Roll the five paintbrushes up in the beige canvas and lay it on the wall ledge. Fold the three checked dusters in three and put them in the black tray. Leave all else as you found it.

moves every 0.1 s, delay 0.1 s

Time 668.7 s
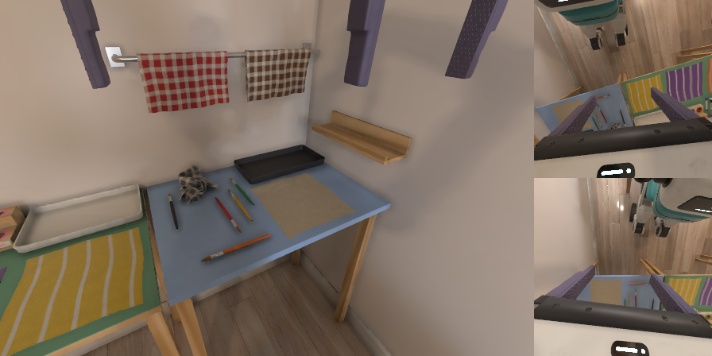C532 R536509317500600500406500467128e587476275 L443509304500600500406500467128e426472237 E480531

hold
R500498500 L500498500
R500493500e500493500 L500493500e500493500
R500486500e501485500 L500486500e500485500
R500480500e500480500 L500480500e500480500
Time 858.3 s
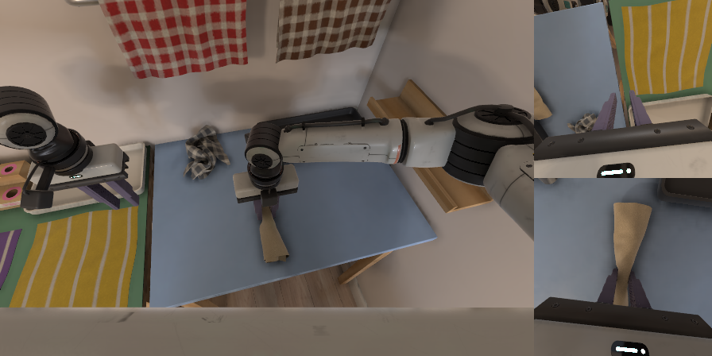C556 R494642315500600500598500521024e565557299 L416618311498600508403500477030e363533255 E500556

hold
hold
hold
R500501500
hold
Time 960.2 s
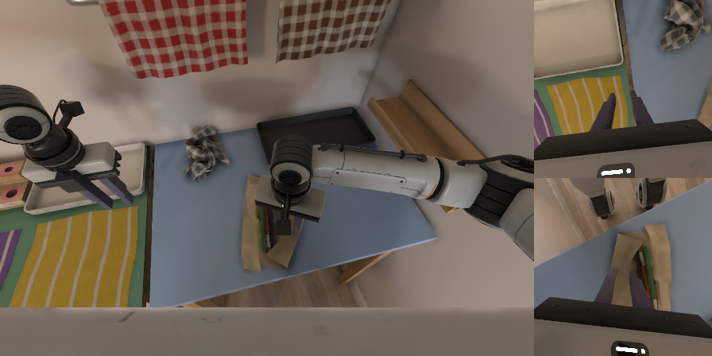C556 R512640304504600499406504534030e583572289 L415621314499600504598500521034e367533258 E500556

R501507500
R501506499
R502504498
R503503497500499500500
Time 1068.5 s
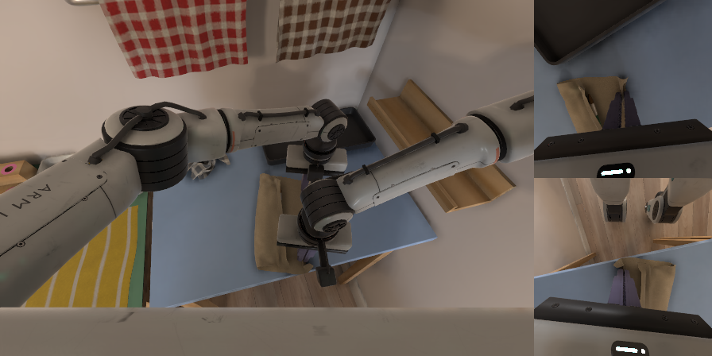C556 R516643288500600501401500512002e581540299 L522643330500600499599500490007e459554296 E500556

L500502500
hold
hold
L500501500500500500505
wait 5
L500501500500500500494
L500501500500500500494
L500501500500500500494
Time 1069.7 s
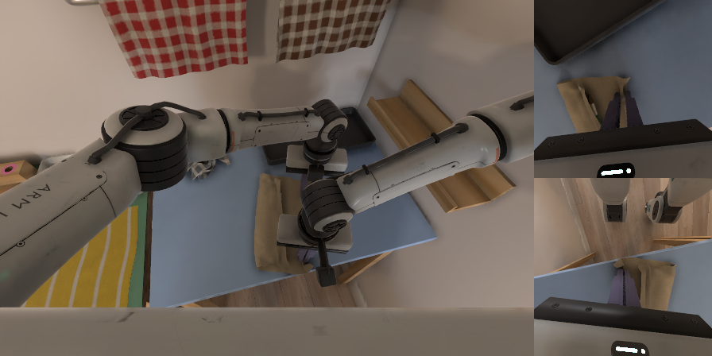C556 R516643288500600501401500512002e581540299 L522643330500600499599500490012e459554296 E500556

hold
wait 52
R500501500 L499500500
R500500500 L498498500
R499497501 L497496501
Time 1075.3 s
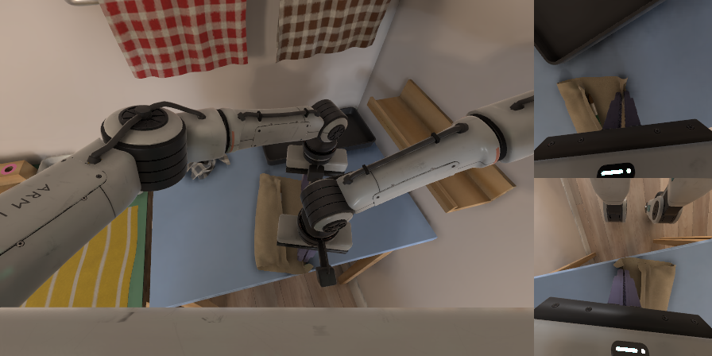C556 R516643288500600501401500512002e581540299 L522643330500600499599500490007e459554296 E500556

R497494501 L497493501
R496493500 L496491501
R496492500 L494490501500500500495
R495492501 L493491501
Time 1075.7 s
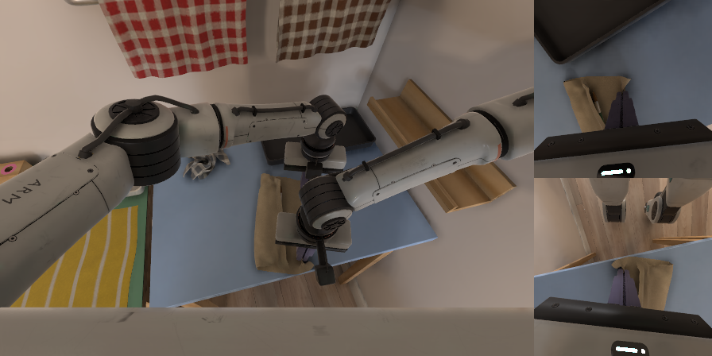C556 R520641289500600501401500514002e585539298 L526641331500600499599500488002e461553298 E500556

R494493501 L493492501
R493493501 L492492502
R493493501 L492492501
R493494500 L491492501
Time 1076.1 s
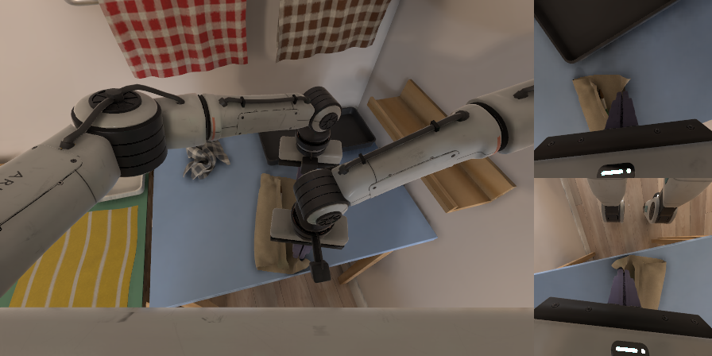C556 R517638289500600501401500514002e584537299 L522637331500600499599500488002e457551300 E500556

R493494501 L491493501
R493494501 L491493501
R492495501500499500500 L491494501
R492496501 L490495502499499500500
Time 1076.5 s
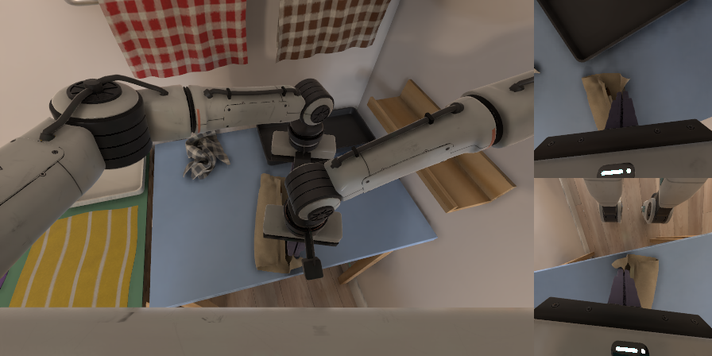C556 R514635290500600501401500514002e581536300 L519633332500600499599500488002e452549301 E500556

R492497501500498501500 L490497501
R492499500500497501500 L489499501500498501500
R491499500500497500500 L489499501500498501500
R491499501500498500500 L488499502
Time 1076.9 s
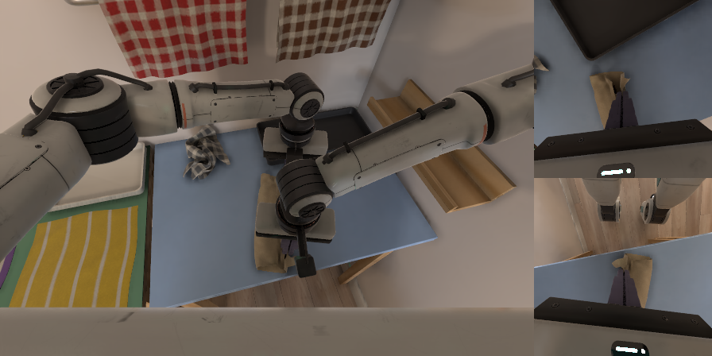C556 R510634290500600501401499511002e579536300 L514632332500600499599500490002e447548302 E500556

R492499501500498500500 L489499502499499500500
R492500500500497500500e491497502 L489500501500498500500e489497501
R492500501 L489500501500498500500e489496501
R491501501500499500500 L489501502e489498500
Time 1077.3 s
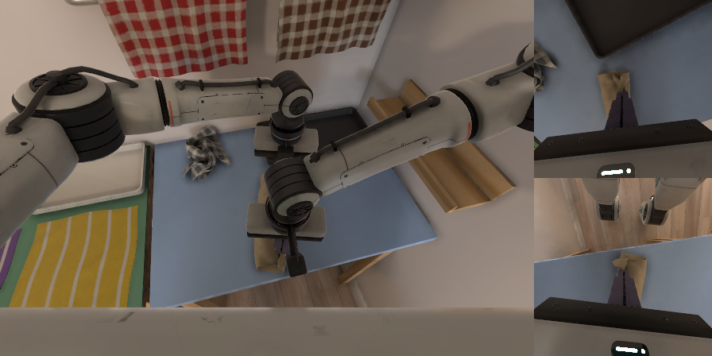C556 R507633290500600502400500507002e575536301 L509632333500600498600500492002e443548303 E500556

R491502501500499500500 L489503502e491501500
R491502501 L489504501e491500500
R490503501 L489504501
R491503501 L489504502
